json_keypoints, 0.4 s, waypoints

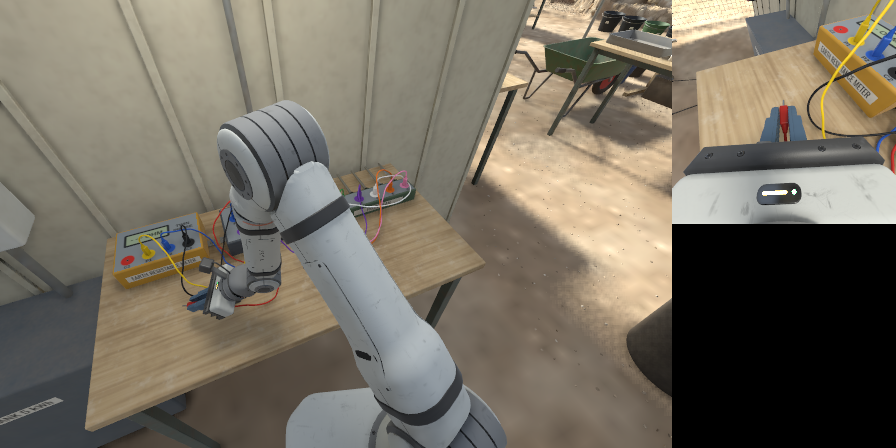R 400 447 72, 6 84 -55, 100 -3 6, 12. Base. Camera 4 142 732, 69 -7 -72, -9 -100 0
{"arm": {"points": [392.8, 346.5, 137.7, 384.1, 447.3, 71.3, 415.9, 446.3, 73.2]}, "base": [0.0, 0.0, 0.000]}

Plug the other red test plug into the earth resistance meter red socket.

{"arm": {"points": [402.4, 377.8, 245.1, 394.1, 455.0, 153.1, 412.6, 460.5, 158.2]}}
